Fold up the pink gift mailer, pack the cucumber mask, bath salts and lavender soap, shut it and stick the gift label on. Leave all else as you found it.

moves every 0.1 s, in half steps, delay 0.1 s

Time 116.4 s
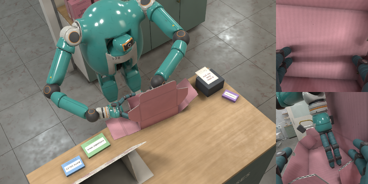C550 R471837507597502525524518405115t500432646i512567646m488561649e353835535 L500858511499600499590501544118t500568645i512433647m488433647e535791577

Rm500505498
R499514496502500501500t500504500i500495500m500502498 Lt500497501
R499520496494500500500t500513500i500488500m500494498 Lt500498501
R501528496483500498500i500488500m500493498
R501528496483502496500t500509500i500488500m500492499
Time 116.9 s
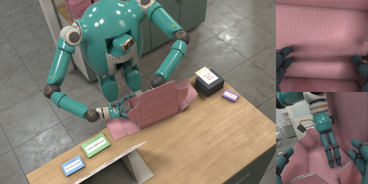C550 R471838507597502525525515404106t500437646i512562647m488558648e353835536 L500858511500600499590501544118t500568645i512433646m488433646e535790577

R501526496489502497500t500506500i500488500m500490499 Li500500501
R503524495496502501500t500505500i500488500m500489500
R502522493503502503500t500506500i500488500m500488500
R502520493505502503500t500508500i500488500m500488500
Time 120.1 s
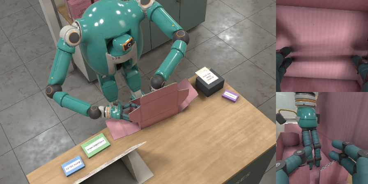C550 R475840500600502501501490401034t500472645i512527646m488520645e353840540 L500858512499600500590501544120t500569646i512432647m488432646e535791577

L506402499i500501500e510442506
L509404502499498502500e513442509
L523410517490492509500
L542420535479482516500
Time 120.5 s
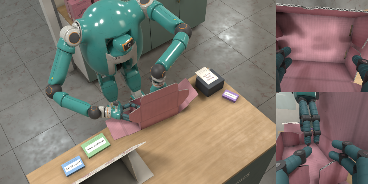C550 R475840499600502501501490401034t500472645i512527646m488520645e353840540 L501840512499600498590502544119t500569646i512433647m488432646e537780579

L562434550467472523500
L573450562458466529500
L577458567456464530500
L574460566456464530500e577498674
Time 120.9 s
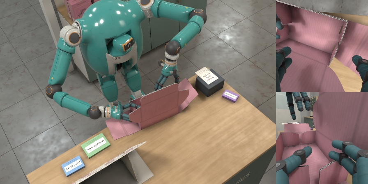C550 R475840499600502501501490401034t500472645i512527646m488520645e353841540 L513824523486595473578527557119t500569646i512433647m488432646e559776602

Re502502501 L571474560455464528500e553494676
L572488558453462528500
L571506552455462526500
L569512544456462521500
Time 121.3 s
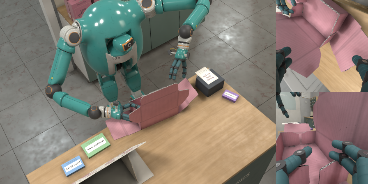C550 R475840499600502501501490401035t500472645i512527646m488521645e353840540 L529817536481576437551562559119t500569646i512433647m488432646e572776640

L554518534463468518500
L539518523473476515500
L533520516476480512500
L533522514476480512500e496528540
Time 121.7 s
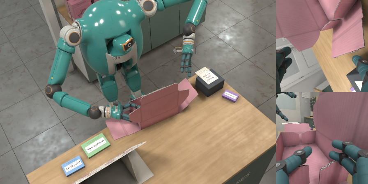C550 R475840499600502501501490401035t500472645i512527646m488521645e353840539 L542820545491551414527584547119t500569646i512433647m488432646e570774663

L526534514479484514500
L522546513479486516500
L521548509479488516500e494584533
L509564504482492517500e489610530
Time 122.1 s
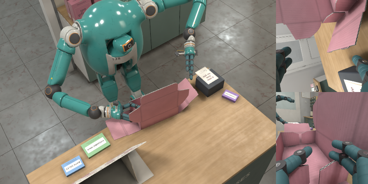C550 R475840500600502501501490401034t500472645i512527646m488521645e353840539 L547825548496537407515592536119t500569646i512433647m488433646e569783670

L495572495484498517500e482626519
L475562484489502513500
L459532469493504506500
L451514463496506501500
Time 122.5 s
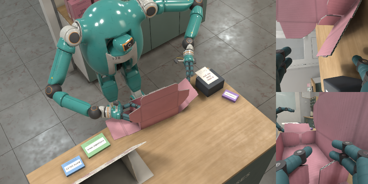C550 R475840500600502501501490401035t500472645i512527646m488521645e353840539 L544839547494524403503597524119t500569646i512433647m488433646e566806674

L449512463498506500500
L452510465499508502500
L456506466500510506500
L474494469502508516500
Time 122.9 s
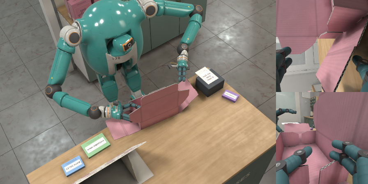C550 R475840499600502501501489401035t500472645i512527646m488521645e353840539 L533841539489522403502598522119t500569646i512433647m488433646e566815666

L493480473504504526500
L506478476506500532500
L509482477507498535500
L509488479509498535500
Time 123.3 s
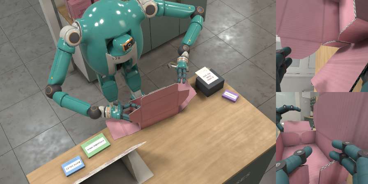C550 R475840499600502501501490401035t500472645i512527646m488521645e353840539 L531837534482522404483595525119t500569646i512433647m488433646e567814660

L505490480509498535500
L499492480508498531500t500498499
L491492480506500525500
L492496485504502516500t500498500
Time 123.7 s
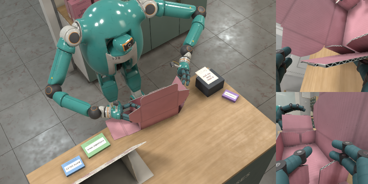C550 R475840499600502501501490401035t500472645i512527646m488521645e353840539 L531834531478523405461587530120t500569645i512433647m488433646e569811656

hold
Lt500498501
hold
L497502497t500495501i500502500m500504500
L492504494t500487500i500511499m500512500
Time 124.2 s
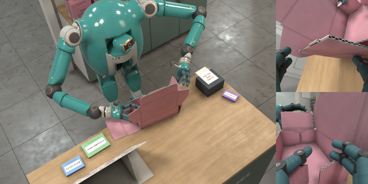C550 R475840499600502501501490401035t500472645i512527646m488521645e353840539 L531834530476523406457585531119t500569645i512433647m488433646e569810654

L486504493m500512500
L488506493t500491500i500511499m500512500
L493508496500498500500t500494500i500512500m500512500
L496508499500498498500t500495500i500513500m500512500
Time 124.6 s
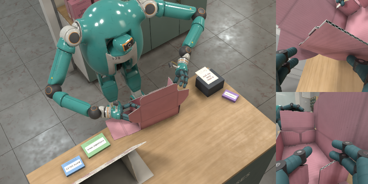C550 R475840499600502501501490401035t500472645i512527646m488521645e353840539 L528834529476523406458585531095t500557645i512444646m488445646e569812653

L496506499499500496500t500494500i500513500m500512500
L495506497499502494500t500492500i500512500m500512500
L493506498498502492500t500491500i500512500m500512500
L492504500498502490500t500490500i500512500m500512500
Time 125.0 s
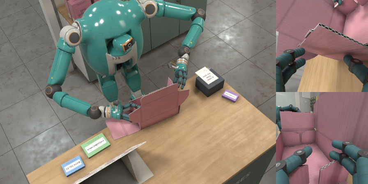C550 R475840499600502501501489401035t500472645i512527646m488521645e353840539 L527835530477523405461587530071t500550645i512461646m488462647e568814654

L492504500497502488500t500490500i500505500m500505500
L492506500497502488500t500490500i500505500m500505500
L494506500497502486500t500488500
L494506500497502486500t500497500i500502500
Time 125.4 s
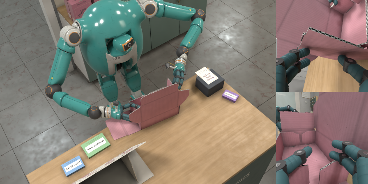C550 R475840499600502501501489401035t500472645i512527646m488521645e353840539 L525836530478522405470591529051t500538645i512469646m488470647e568815654

L492506500497502486500t500489498i500510498m500510498
L492506500497502486500t500481495i500518496m500517496
L493506498497502486500t500480495i500517496m500516496e501498496
L495508497498502484500t500503502i500494502m500493502
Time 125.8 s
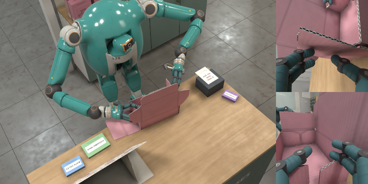C550 R475840499600502501501489401035t500472645i512527646m488521645e353840539 L523837531479522405480594526022t500522642i512481644m488482644e567817654

L496506499498502484500i500486503
L496506499499500490500i500483504
L500504498499500496500i500488502
Lm500498500
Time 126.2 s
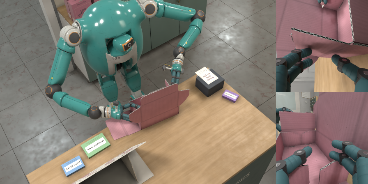C550 R475840499600502501501489401035t500472645i512527646m488521645e353840539 L522838531480522405489596525039t500528645i512471647m488474647e567816653

L501502496
Li500499500
R501502496500500500500 L501502498i500501500
Li500502500
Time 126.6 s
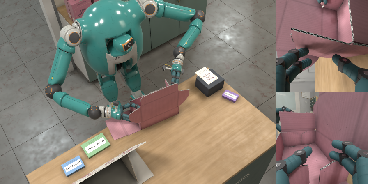C550 R475840499600502501501490401035t500472645i512527646m488521645e353840539 L522838531480522405490596524042t500529645i512466648m488472647e567816653

Li500503499
Li500504499
Rm500501500 Li500504499
Li500504499
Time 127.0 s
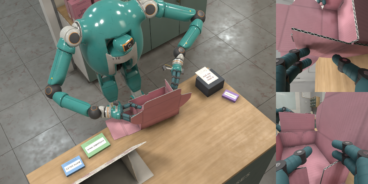C550 R475839499600502501501488401038t500472645i512527646m488527646e353839539 L523837531480522405489596524041t500529645i512469647m488472647e567816653

R500516500504500501500 L496506499499502488500
R500526498507500502500 L488510501500506467500i500503500
R498530499 L482512502499508457500
R498530499 L486512501500508461500
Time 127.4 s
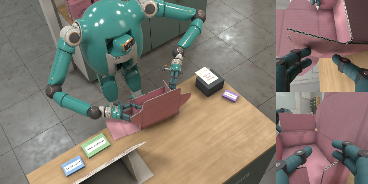C550 R475840499600502501501490401038t500472645i512527646m488528646e353840539 L521838531480524405501597524039t500529645i512472646m488472647e568815652

Rt500499500 L490512501501506465500
L491510498500506467500i500503500
L491512498502508467500
L492512500504508468500i500504499
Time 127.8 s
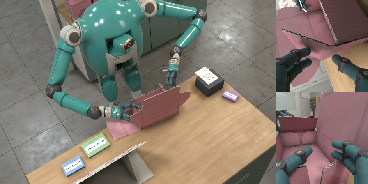C550 R475840499600502501501490401037t500472645i512527646m488526646e353840539 L519840532484529406532592522040t500529645i512470647m488472647e569811648

L496508499506506476500i500505499
L497506497503502489500
L499504496501500496500i500506499
hold
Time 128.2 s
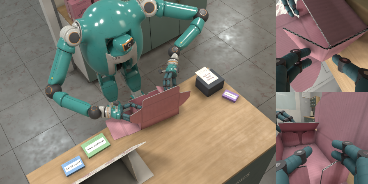C550 R475840499600502501501490401037t500472645i512527646m488526646e353840539 L518842532485533407545586523040t500529645i512470647m488472647e570807645

hold
L494502493507502486500i500506499
L487504491512504472500i500507499
L485506491513506468500i500506499
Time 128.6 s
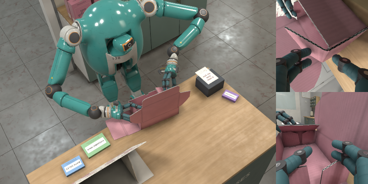C550 R475840499600502501501490401037t500472645i512527646m488525646e353839539 L517842532487537408552582525039t500529645i512473647m488472647e571806643

L488508495513508468500e502462458
L493506496513508468500
L495504495515508469500i500502499
L495508495517508469500i500501499
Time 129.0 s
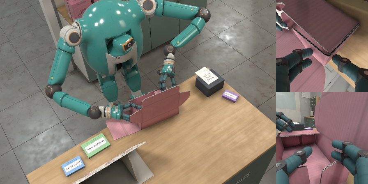C550 R475840499600502501501490401036t500472645i512527646m488525646e353839539 L515843531492547412571564528038t500529645i512475646m488472647e571798634

L495508495517506469500
L493510496517506469500i500501500
L495510495519506468500i500501500
L495508495519508470500i500500501
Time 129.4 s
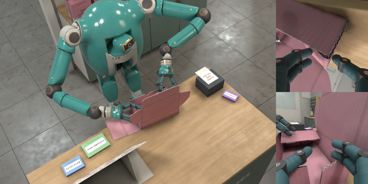C550 R475840499600502501501490401036t500472645i512527646m488525646e353839539 L513844531500558419585542531038t500529645i512474646m488472647e570792625

L497508495522508474500
L498510492525504477500
L499508490530500478500i500501500
L500506492531498482500
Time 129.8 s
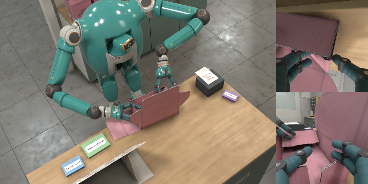C550 R475840499600502501501489401036t500472645i512527646m488525646e353840539 L513846531508569428592523532039t500529645i512472647m488472647e567786615

L500506492532496486500e472464445
L500506492533494492500
L501506489534490496500
L504510484533490494500
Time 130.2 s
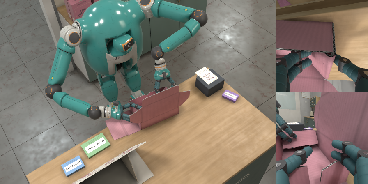C550 R475840499600502501501490401036t500473645i512527646m488525646e353840539 L512847530517583446593505537039t500529645i512472647m488472647e561779604

L507518480532492488500
L509522479532494486500
L509524479531496484500
L509524477533496483500
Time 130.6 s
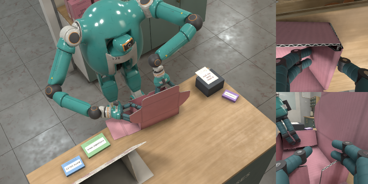C550 R475840499600502501501489401036t500473645i512527646m488525646e353840539 L513850528526591469590489542039t500529645i512472647m488472647e553777593

L509524479529496484500
L507516486518498489500
hold
L501502498
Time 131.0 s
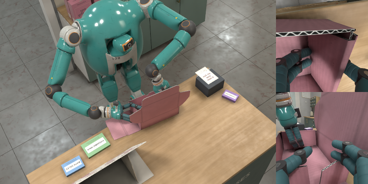C550 R475840499600502501501489401036t500472645i512527646m488524646e353840539 L515854525536593489587471540039t500529645i512472647m488472647e543779583

L501502498
hold
Lt500496500m500504500
L504506499499500502500t500495500i500501500m500505500
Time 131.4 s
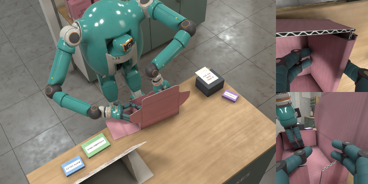C550 R475840499600502501501489401036t500472645i512527646m488524646e353840539 L515854525536592488587471540039t500529645i512472647m488472647e543779583

L508508500497500505500t500495500m500505500
L508508500498500507500t500495500m500505500
L508506500t500495500i500501500m500501500
L508504500499500504500t500495500i500500499
